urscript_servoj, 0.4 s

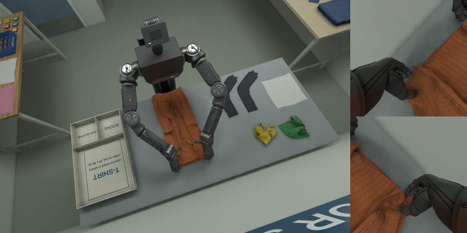R joints 80 18 -104 56 68 -48 48, 677 -106 30, -12 0 -99, 99 7 -12, 38, tips 12 14 105, 17 64 106, 4 64 105, -11 65 102, -23 66 92. L joints 85 18 -113 60 72 -44 52, 669 105 31, -11 1 -99, -99 7 11, 38, tips 12 -14 104, 18 -64 106, 3 -65 105, -10 -65 102, -23 -67 92. Torso joints 708. Base. Camera 767 -68 1187, -35 5 -93, 31 95 -7
servoj([1.4046, 0.3061, -1.8092, 0.9743, 1.1939, -0.8349, 0.8298]) # right
rq_move(136) # right
set_thumb([0.012, 0.014, 0.105]) # right
set_index([0.017, 0.064, 0.106]) # right
set_middle([0.004, 0.064, 0.105]) # right
set_ring([-0.011, 0.065, 0.102]) # right
set_little([-0.023, 0.066, 0.092]) # right
servoj([1.4837, 0.3102, -1.9688, 1.0410, 1.2641, -0.7724, 0.9121]) # left
rq_move(136) # left
set_thumb([0.012, -0.014, 0.104]) # left
set_index([0.018, -0.064, 0.106]) # left
set_middle([0.003, -0.065, 0.105]) # left
set_ring([-0.010, -0.065, 0.102]) # left
set_little([-0.023, -0.067, 0.092]) # left
set_torso([0.708])
set_base([0.000, 0.000, 0.0000])

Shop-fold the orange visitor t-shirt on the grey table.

servoj([1.3695, 0.2686, -1.8004, 0.8943, 1.2176, -0.8294, 0.7774]) # right
set_thumb([0.013, 0.014, 0.105]) # right
set_little([-0.023, 0.067, 0.092]) # right
servoj([1.4445, 0.2815, -1.9596, 0.9741, 1.2868, -0.7672, 0.8643]) # left
set_thumb([0.012, -0.015, 0.104]) # left
